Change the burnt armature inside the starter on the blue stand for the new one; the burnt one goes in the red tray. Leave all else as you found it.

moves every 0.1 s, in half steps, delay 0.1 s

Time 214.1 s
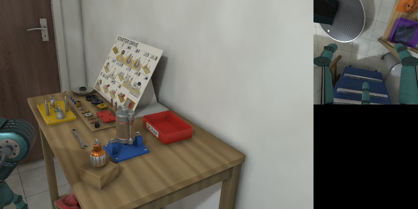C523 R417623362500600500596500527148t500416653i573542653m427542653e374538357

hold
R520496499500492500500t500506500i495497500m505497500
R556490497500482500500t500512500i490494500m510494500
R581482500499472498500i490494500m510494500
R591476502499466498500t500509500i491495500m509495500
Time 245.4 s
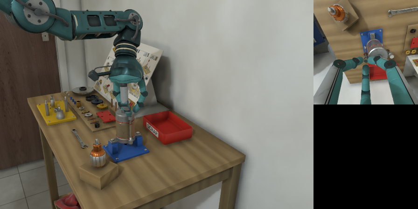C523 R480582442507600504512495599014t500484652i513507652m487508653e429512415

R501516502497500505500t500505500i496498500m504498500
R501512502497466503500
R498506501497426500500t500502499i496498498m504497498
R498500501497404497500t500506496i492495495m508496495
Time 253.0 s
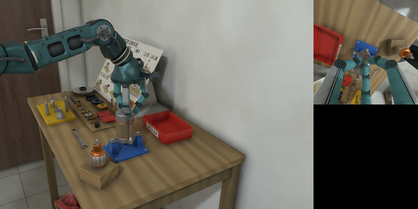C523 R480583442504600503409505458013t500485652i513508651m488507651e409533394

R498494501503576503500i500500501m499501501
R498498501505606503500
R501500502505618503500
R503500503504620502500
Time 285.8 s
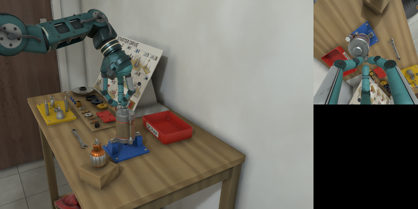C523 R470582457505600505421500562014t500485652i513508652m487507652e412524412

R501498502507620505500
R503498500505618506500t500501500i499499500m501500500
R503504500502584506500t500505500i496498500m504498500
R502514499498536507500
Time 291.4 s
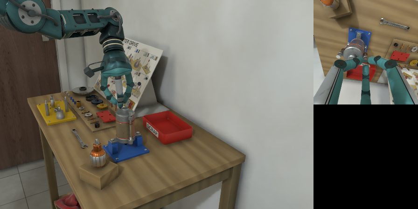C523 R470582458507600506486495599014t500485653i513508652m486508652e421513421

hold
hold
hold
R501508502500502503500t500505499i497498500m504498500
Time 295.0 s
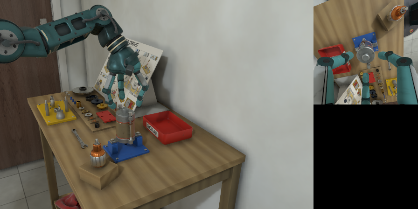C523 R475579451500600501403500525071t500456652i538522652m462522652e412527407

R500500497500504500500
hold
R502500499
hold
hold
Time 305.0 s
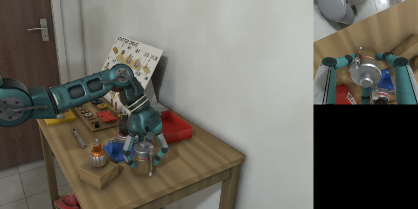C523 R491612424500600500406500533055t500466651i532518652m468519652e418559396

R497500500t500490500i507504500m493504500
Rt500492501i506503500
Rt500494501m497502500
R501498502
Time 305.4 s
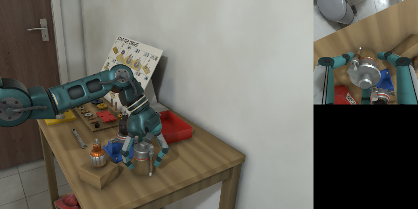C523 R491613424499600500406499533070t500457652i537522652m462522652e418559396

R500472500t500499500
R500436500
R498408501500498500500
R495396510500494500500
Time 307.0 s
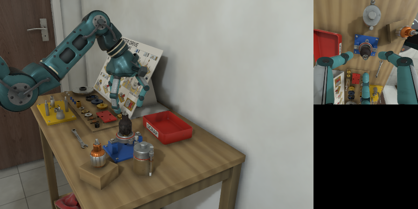C523 R475581450500600499402500481071t500456652i538522652m462522652e416555407

R502500499
hold
Rt500499501i501501501m499501501
Rt500492502i507504502m493504502
Rt500479503i519511503m481511503
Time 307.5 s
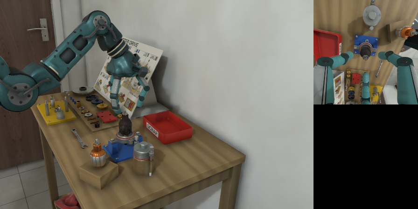C523 R475581450500600500402500481073t500455653i539522653m461522653e416555407

Rt500471501i528516501m472516501
Rt500472499i528516498m472516498
Rt500478497
hold
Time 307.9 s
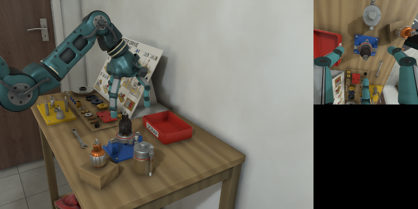C523 R475581450500600500402500481138t500424654i568539654m432539654e416555407

hold
Rt500499500
R500502500t500505500i498499500m502499500
R497518500t500514500i493496500m507496500
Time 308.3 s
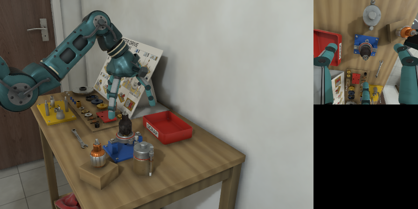C523 R475581450500600500402500481148t500415653i572542653m428542653e416555407

R497536500i490494500m510494500
R497540500t500510500i490494500m509495500
R500532500t500506500i491495500m509495500
R500524500t500505500i490494500m509495500
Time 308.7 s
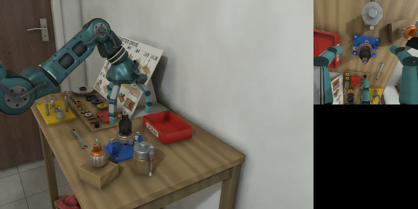C523 R475586450500600499402500481128t500429653i563536653m437536653e414557405

R500520500t500504500i490494500m509495500
R500512500t500505500i490494500m509495500
Rt500507500i490494500m509495500
R500500500t500508500i490494500m510494500
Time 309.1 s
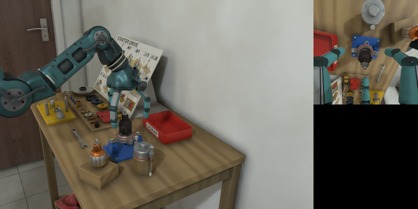C523 R475591450500600499402500481107t500435653i551530653m447531653e413558404

Rt500508500i490494500m510494500
Rt500508499i490494495m510494498
R500500500t500508499i490494490m510494493
Rt500508499i490494486m510494488
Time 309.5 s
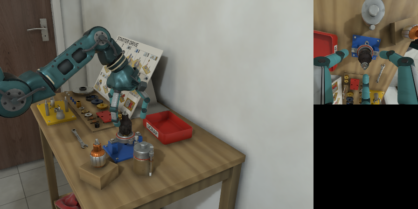C523 R475591450500600500402500481082t500445653i539523652m459524653e413558404

Rt500510498i490494488m511494486
Rt500512493i490494493m510494490
Rt500511490i491495497m510494495
Rt500512487i495497499m509495498
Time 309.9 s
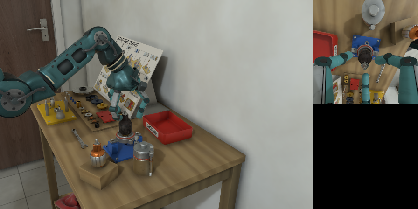C523 R475591450500600500402500481054t500457650i526515637m472516638e413558404

Rt500511490i495497499m505497499
Rt500509495i496498500m505497500
Rt500507498
Rt500506500m502499500
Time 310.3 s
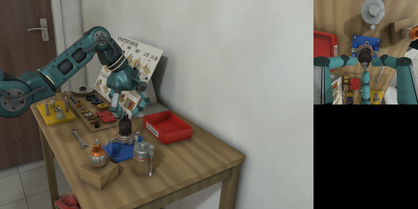C523 R475591450500600500402500481033t500471637i520511636m480511636e413558404

Rt500505500
Rt500502499i499499499m501499499
Rt500504498i494497497m506497497
Rt500503500i498499500m501499500
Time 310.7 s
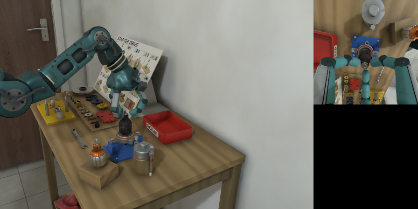C523 R475591450500600500402500481026t500477636i518510637m482510636e413558404

Rt500504501i496498501m504498501
Rt500504501i497498501m503498501
Rt500504500
Rt500504500i496497500m504497500
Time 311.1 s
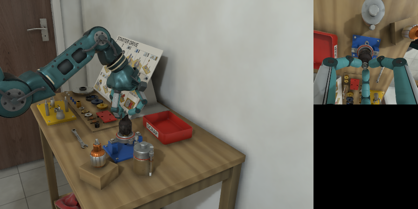C523 R475591450500600500402500481017t500481636i514508637m486508637e413558404

Rt500500499i499500500m501500500
Rt500503497i496498497m504498497
Rm505497496
Rt500503499i496498497
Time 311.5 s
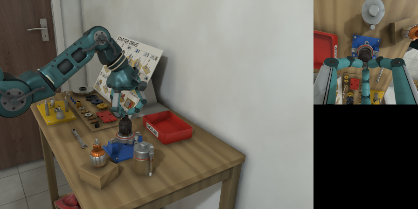C523 R475591450500600500402500481012t500484635i511506635m489506636e413558404

R500500500i497498499m503498499
R500498500
R500498500
R500496500i497498498
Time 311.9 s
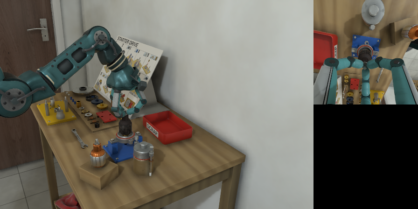C523 R475590450500600500402500481010t500484636i511506636m490506636e413558404

R500490500
R500486500
R495470488
R490454472500504500500
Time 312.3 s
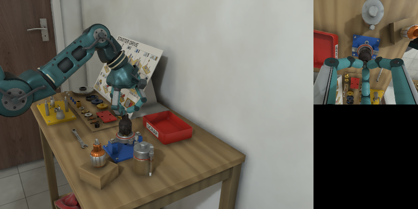C523 R475589450500600500402500481010t500484636i510506636m490506636e413557405

R478462443500510500500
R464484415500514500500
R457500400498516501500
R457502397498518501500
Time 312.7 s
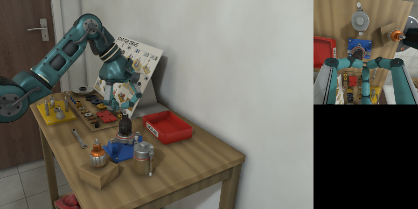C523 R469582436501600500401501488010t500484636i510506636m490506636e409562397

R460504403500518500500
R463510410500516500500
R473522437498510501500
R484532466
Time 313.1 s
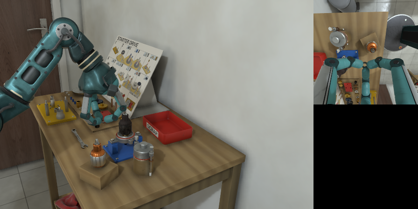C523 R462583418501600501400501499010t500484636i510506636m490506636e401566388

R495526488498502501500
hold
R501502502
hold
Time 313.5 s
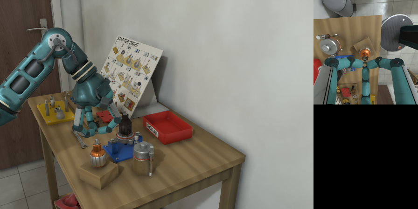C523 R460587414500600500400500502010t500484636i510506636m490506636e397568384

hold
R500514500
R500528500
R500528500
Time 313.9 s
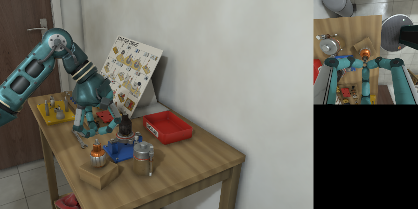C523 R460588414500600500400500502010t500484636i510506636m490506636e397568384

R500518500t500503498i498497498m502498499
R500514500i498497498m502498499
R500512500i498497498m501498499
R500512500i498497498m501498498
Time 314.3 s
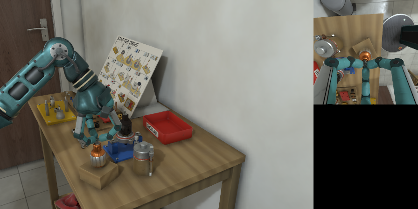C523 R460593414500600500400500502010t500484636i510506636m490506636e395569383

R500510500i498497498m501498498
R500506500i498497498m501498499
Ri498497498m501498499
Ri498497498m501498499
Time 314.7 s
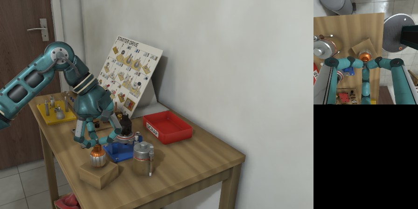C523 R460595414500600500400500502010t500484636i510506636m490506636e394569382

Ri498497498m501498499
Ri499498498m501499499
Rt500501500i500499500m500499500
Rt500499500i501500500m499500500
Rt500498500i501501500m499501500
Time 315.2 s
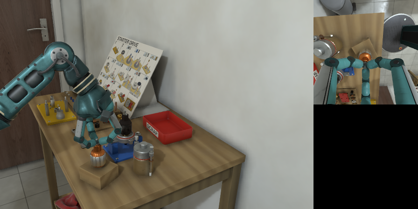C523 R460595414500600500400500502010t500484636i510506636m490506636e394569382

Rt500497500i502501500m498501500
Rt500497500i503502500m497502500
Rt500494500i507504500m493504500
Rt500496500i507504500m493504500
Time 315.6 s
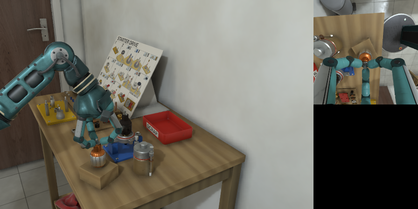C523 R460595414500600500400500502015t500481636i512507636m488507636e394569382

hold
hold
R500496500t500499500i502501500m498501500
R502468506t500497500i503502500m497502500
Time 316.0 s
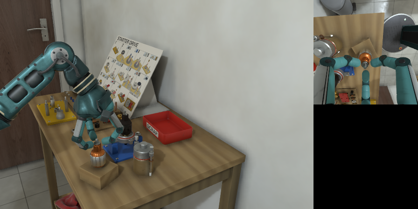C523 R460595414500600500400500502028t500477636i519511636m481511636e394569382

R507442518500496500500
R520448548500492500500
R533472579500486500500
R540486597500484500500
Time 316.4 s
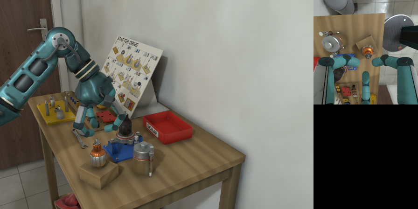C523 R463586421500600500400500498034t500474636i522513636m479512636e403566390

R540488600501484502500
R538488594501484502500
R536488585500484500500
R529490568502488499500
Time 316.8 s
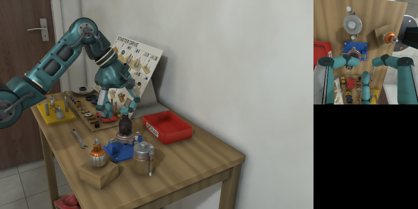C523 R471584441499600500401499486034t500474636i522513636m478512636e412559402

R520492548502492499500
R511496525
hold
R500500500
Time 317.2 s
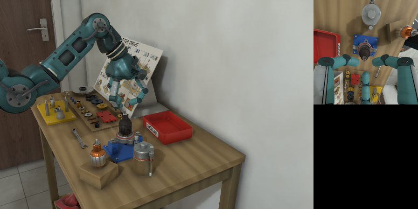C523 R474582450500600500402499481034t500474636i522513636m478513636e415556406

hold
hold
R500518500
R502534499
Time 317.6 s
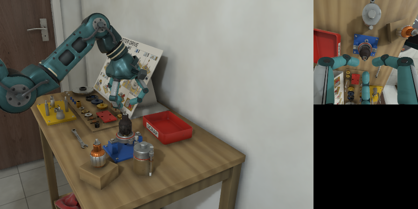C523 R474582450500600500402500481034t500474636i522513636m478513636e415556406

R502542499
R500542500
R500538500
R500530500
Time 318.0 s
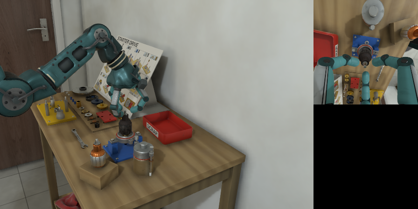C523 R475590450500600500402500481034t500474636i522513636m478513636e413558404

R500518500
hold
hold
Rt500504500i498499500m502499500
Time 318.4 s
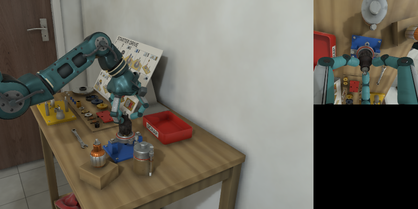C523 R475594450500600500402500481034t500474636i522513636m478513636e412558403

Rt500506500i496498500m504498500
hold
Rt500504500i496498500m504498500
Ri496498500m504498500
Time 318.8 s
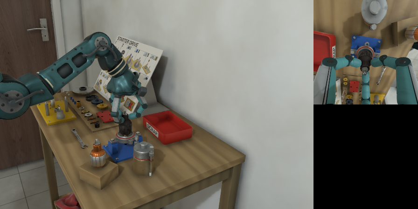C523 R475594450500600500402500481026t500480636i519511636m482511636e412558403

Rt500503500i496498500m504498500
Rt500498500i496498500m504498500
Ri496498500m504498500
Rt500499500i500500501m501500500
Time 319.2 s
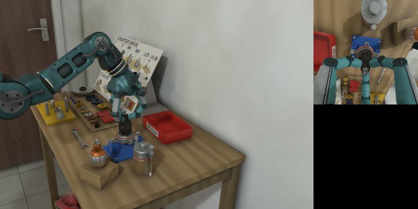C523 R475594450500600500402500481019t500481636i515509636m485508636e412558403

Rt500505498i496498497m504498497
Rt500509496i491495493m509495493
Rt500510494i488493490m512493490
Rm511494491
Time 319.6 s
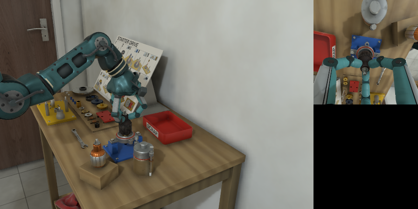C523 R475595450500600500402500481016t500482635i513508636m487508636e412558403

Rt500508495i489494492m511494492
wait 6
R500490500
R500478500
R500462500
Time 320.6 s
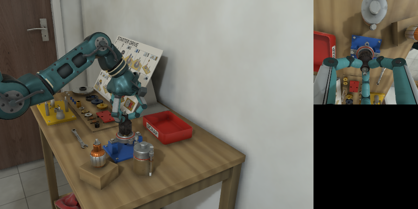C523 R475594450500600500402500481016t500482635i513508635m487508636e412558403

R500450500
R500438500
R503436500503500500500
R511444509508506504500
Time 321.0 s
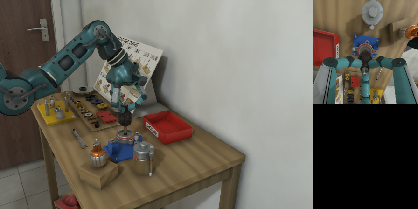C523 R475585450500600500402500481016t500482635i513508636m487508636e414556406

R523458515515514506500
R531484521522520507500
R536508524526522509500
R538518526529522509500
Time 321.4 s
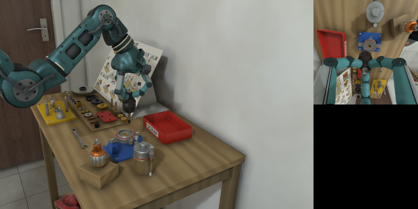C523 R480578454496599513400497491016t500482635i513508636m487508636e421552407

R535518526529522509500i489495493m512494492
R535518526528524508500
R535518526528524508500i489495493m512495492
R536518527528522508500i489495492m511495491
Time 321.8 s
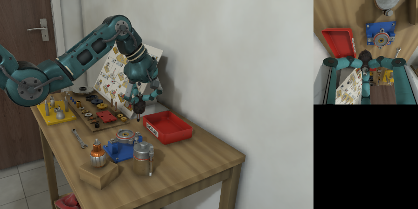C523 R487582460493594533401490507015t500482635i513508636m487507636e425551405

R535518526528522508500i489495492m511495491
R535518526528524508500i489495492m512495491
R535520526529524509500i489495492m512495491
R535518526528522508500i489495492m512495491
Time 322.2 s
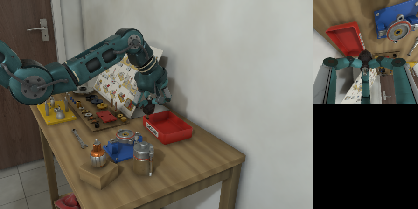C523 R494586466494586550403482519015t500482635i513508636m487507636e427549404

R535518526526522509500i489495492m512495491
R535518526526524509500i489495493m512495491
R533518527528524508500i489495493m512495491
R528516524525520508500i489495493m512495491
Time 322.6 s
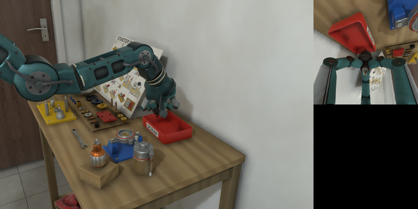C523 R502590472497574567409470530015t500482635i513508636m487507636e431547404

R523512517518514506500i489495493m512495491
R512504508510508502500i489495493m512495491
R503500500i489496493m512495491
R499496498502502499500i489496493m512495491
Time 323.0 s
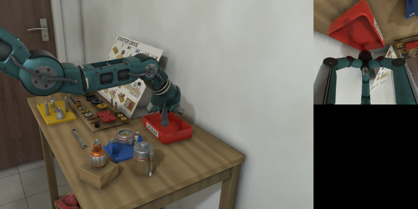C523 R507593476502565576414462535015t500482635i513508636m487507636e434544405

Ri489496493m512495491
R499498498i489496493m512495491
R500502500i489496493m512495491
R500524500i489496493m512495491
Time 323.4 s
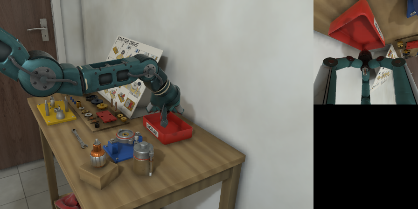C523 R507593476503564576414462535015t500482635i513508636m487507636e433545405

R500544500i489496493m512495491
R499550498i489496493m512495491
R499540498i489496493m512495491
R499526498i489496493m512495491
